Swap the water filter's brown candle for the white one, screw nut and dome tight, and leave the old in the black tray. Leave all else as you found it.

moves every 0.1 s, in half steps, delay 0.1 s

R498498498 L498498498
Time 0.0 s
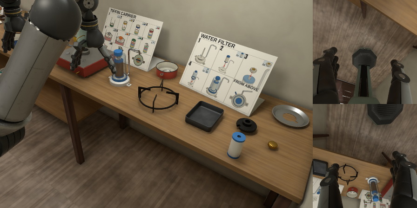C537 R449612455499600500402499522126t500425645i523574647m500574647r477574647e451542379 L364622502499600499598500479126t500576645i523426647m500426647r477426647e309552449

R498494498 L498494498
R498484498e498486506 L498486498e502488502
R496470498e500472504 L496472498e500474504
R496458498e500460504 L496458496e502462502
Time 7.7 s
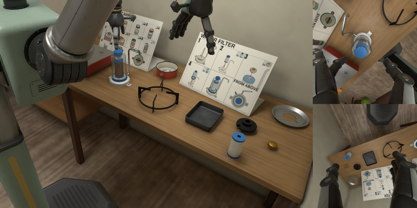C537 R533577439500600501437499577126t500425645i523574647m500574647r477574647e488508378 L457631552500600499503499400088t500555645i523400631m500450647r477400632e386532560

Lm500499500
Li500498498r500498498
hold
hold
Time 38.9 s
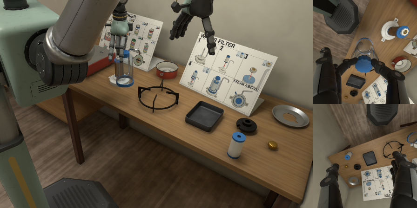C537 R533577439499600501437499577126t500425645i523574647m500574647r477574647e488508378 L467631511499600500533500594029t500523643i523413641m500476645r477423645e407527546

L498590496500548498500e538540506
L496574500500532498500e532532502
L496554500500518498500
L498538500
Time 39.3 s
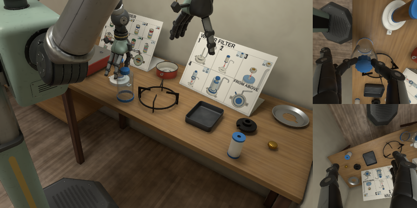C537 R533577439500600501437499577126t500425645i523574647m500574647r477574647e488508378 L467647511500600500558500582029t500523643i523413641m500476645r477423645e414534547

L498518502
L496504502
L496502500
hold
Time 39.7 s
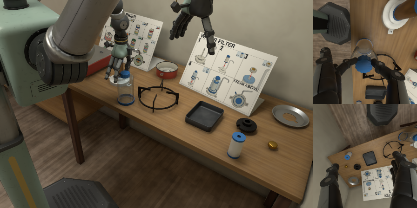C537 R533577439500600501437499577126t500425645i523574647m500574647r477574647e488508378 L467650511500600500558500582029t500523643i523413641m500476645r477423645e415536548

Lt500477491m500536483
Lt500492498i500499500m500514497
Lt500501500m500500501
hold
Lt500500499i500500501m500500499
L498502500500500500500m500500499
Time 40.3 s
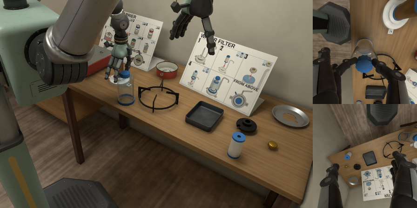C537 R533577439500600501437499577126t500425645i523574647m500574647r477574647e488508378 L467650511500600500558500582033t500526644i523413641m500475646r477423645e415536548

L498498500t500502500i500499499m500497499r500497499
L496478500500504500500t500508501i500494496m500493500r500490495
L494458502500514500500t500513502i500491493m500489501r500486493
L491454520502548500500t500510501i500492494m500493501r500483490
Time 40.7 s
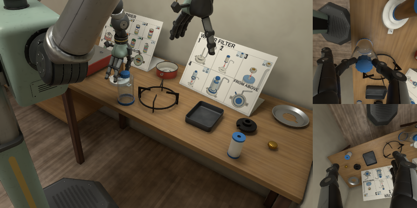C537 R533577439499600501437499577126t500425645i523574647m500574647r477574647e488508378 L467648511500600500559500581039t500528643i523413641m500472646r477420643e414535548

L486462543502582500500i500489492r500485490e462464498
L483472557500596500500t500502500i500490492r500489492e458468502
L483484563500600500500e460478506
L483492565502600500500i500493494r500497497e465500522
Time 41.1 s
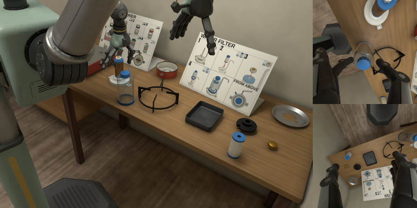C537 R533577438499600501437499577126t500425645i523574647m500574647r477574647e488508378 L465640519500600500591500541055t500537645i523404635m500465646r477401632e406528548

L481494565502600500500i500496496e466518534
L481498565502600500500i500496496r500499499e466522536
L481500565502602500500i500498498r500496496e468524534
L481502565502602500500r500496496e470530536
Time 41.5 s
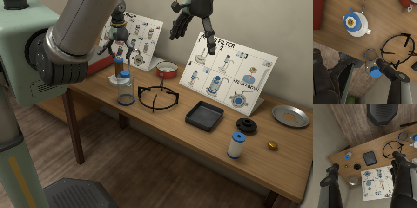C537 R533577439499600501437499577126t500425645i523574647m500574647r477574647e488508378 L462639535501600500591499459055t500537645i523398630m500465646r477400632e396531556

L481506563502600500500e472536536
L481512563502600500500r500498498e474546537
L483520559502600500500e476550535
L486532547502594500500e489542525
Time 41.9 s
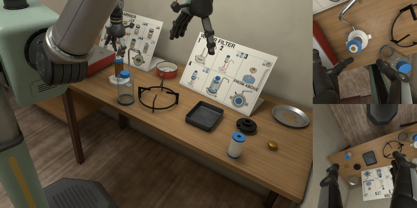C537 R533577439500600501437499577126t500425645i523574647m500574647r477574647e488508378 L458641549501600499539499408055t500537645i523397629m500465646r477400632e389540564

L490542533504584500500e503530514
L495542514502552500500e510518505
L496536504e512518503
L500518498
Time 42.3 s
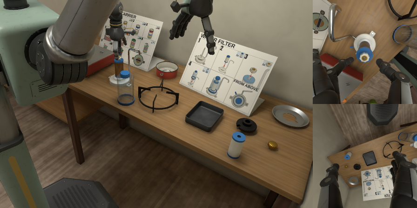C537 R533577439500600501437499577126t500425645i523574647m500574647r477574647e488508378 L456649555500600500491500400055t500537645i523397629m500465646r477401632e389544566

L498506498
hold
hold
Lt500499500m500502500
Lt500495500m500505500
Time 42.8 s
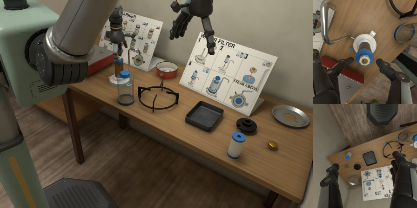C537 R533577439500600501437499577126t500425645i523574647m500574647r477574647e488508378 L457652555501600500490500400055t500537645i523397629m500465646r477401632e390545566

L498500500t500492500m500508500
Lt500489500m500510500
Lt500488500m500512500
Lt500488500m500512500
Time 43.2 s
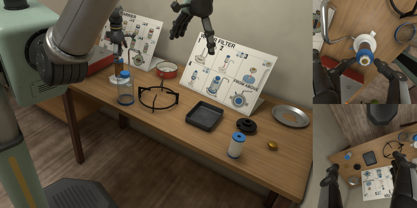C537 R533577439500600501437499577126t500425645i523574647m500574647r477574647e488508378 L457652555500600500490500400038t500529645i523397629m500474647r477401632e390545566

Lt500488500m500512500
Lt500497500m500505499
L498498500502498500500t500488495i500504503m500521490r500499499
Lt500476488i500506505m500538477r500502501
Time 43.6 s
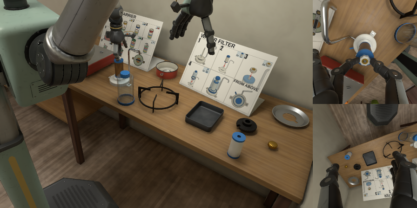C537 R533577439500600501437499577126t500425645i523574647m500574647r477574647e488508378 L457652555501600500491500400023t500521645i523397629m500481647r477401632e390545566

Lt500468481i500506505m500546467r500505504
Li500506505m500545468r500505504
Lt500467481i500506505m500547467r500504503
L498496498500490500500t500468482i500507505r500503502
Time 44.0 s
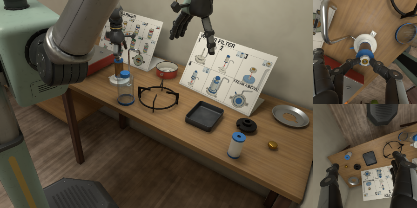C537 R533577439500600501437499577126t500425645i523574647m500574647r477574647e488508378 L457652555500600501491501400019t500519644i523405635m500483646r477408638e390545566

L498496500498450500500i500507504
L498496500498406500500i500507504
L498496498500384500500i500507504r500502501
L498496498500378498500i500507504r500503501e498518508
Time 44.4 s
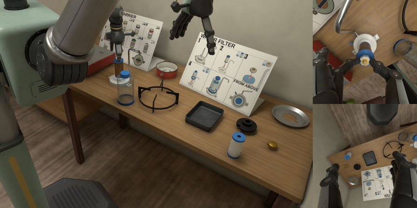C537 R533577439500600501437499577126t500425645i523574647m500574647r477574647e488508378 L457652555500600501547501412019t500519644i523414641m500483646r477411640e390549567

L498496500498378498500i500507504r500503502
L498496500498380498500r500504502
L498496500500382498500i500503501r500505503
L498496500500380500500r500503501e502514504
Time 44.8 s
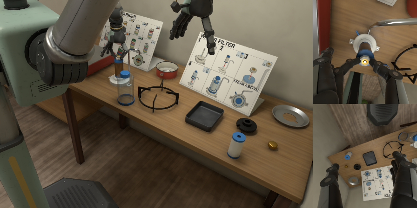C537 R533577439500600501437499577126t500425645i523574647m500574647r477574647e488508378 L457652555500600500596500470019t500519644i523420645m500483646r477415642e389552569

L498496500498380498500i500502500r500503501
L498496500500382498500e502510502
L498496500500380498500r500504502e504496498
L498496500500380498500
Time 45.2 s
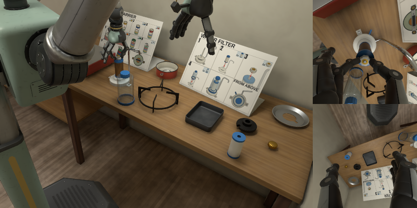C537 R533577439500600501437499577126t500425645i523574647m500574647r477574647e488508378 L457652555500600500583500556019t500519644i523423645m500483646r477419644e389555570

L498496500500378498500e500506502
L498496500498382498500e502494498
L498496500500380498500
L498496500500380500500e500506502
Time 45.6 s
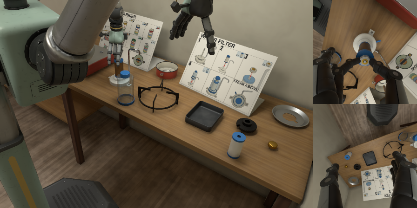C537 R533577439500600501437499577126t500425645i523574647m500574647r477574647e488508378 L457652555500600500508500600019t500519644i523423645m500483646r477422645e389555570

L498496500500382498500e504494496
L498496500500380498500e504492496
L498496500500380500500
L498496500498382500500e502498500
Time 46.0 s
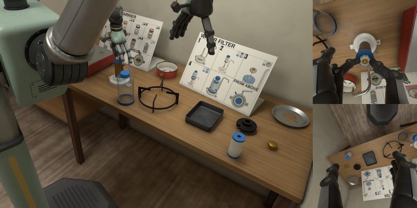C537 R533577439499600501437499577126t500425645i523574647m500574647r477574647e488508378 L457652555500600500428500569019t500519644i523423645m500483646r477422645e388555570

L498496500500380498500e504494498
L498496498500388500500
L498496500500430500500
L498496500500474500500
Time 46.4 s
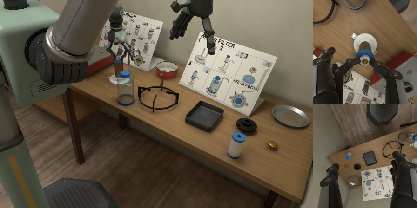C537 R533577439500600501437499577126t500425645i523574647m500574647r477574647e488508378 L457652555500600500400500494019t500519644i523423645m500483646r477422645e388555570

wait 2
Lt500475488m500538478
Lt500491497m500514495
Lt500501500m500500501
L498496498500502500500m500499500
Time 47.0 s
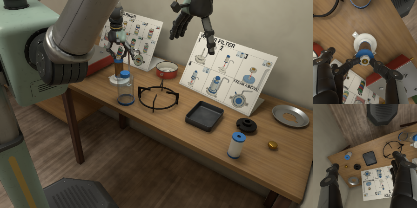C537 R533577439500600501437499577126t500425645i523574647m500574647r477574647e488508378 L457652555500600500401500489020t500520644i523423645m500482646r477422645e388556570

hold
L498498498500508500500t500500499m500500499
L498500500500548500500t500503500i500497499m500498500r500497499e504490496
L498500498500594500500t500507500i500490495m500494500r500490495
